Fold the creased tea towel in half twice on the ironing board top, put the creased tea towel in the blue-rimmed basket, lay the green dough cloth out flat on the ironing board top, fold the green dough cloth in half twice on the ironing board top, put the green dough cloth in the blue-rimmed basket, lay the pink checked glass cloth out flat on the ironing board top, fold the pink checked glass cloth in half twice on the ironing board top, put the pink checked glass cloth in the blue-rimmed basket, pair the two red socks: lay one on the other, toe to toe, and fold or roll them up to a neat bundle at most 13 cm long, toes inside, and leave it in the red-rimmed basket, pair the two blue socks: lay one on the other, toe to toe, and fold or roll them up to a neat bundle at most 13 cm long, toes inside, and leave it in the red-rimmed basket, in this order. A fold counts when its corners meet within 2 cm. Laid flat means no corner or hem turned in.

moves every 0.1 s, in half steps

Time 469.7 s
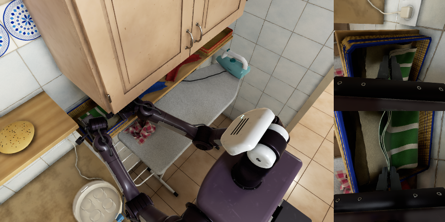C554 R427740423447579532442439554004e538725377 L404740400458579544442439554004e472727304

R505486497499500498518 L504486495499500498518
R505484497 L505484497
R505486497 L505488497
L505492497
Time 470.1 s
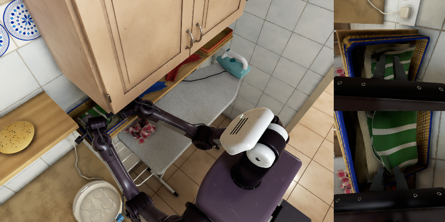C554 R428738423448579531441440554022e538725377 L404738400459580543441440554022e472727304

hold
hold
R502498499
hold
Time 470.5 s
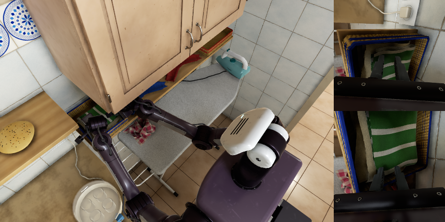C554 R428737423448579531441440554022e538725377 L404737400459580543441440554022e472727305

hold
hold
R508490494501500502500 L508490494501500502500
R514482488504500503500 L512480489502500504500
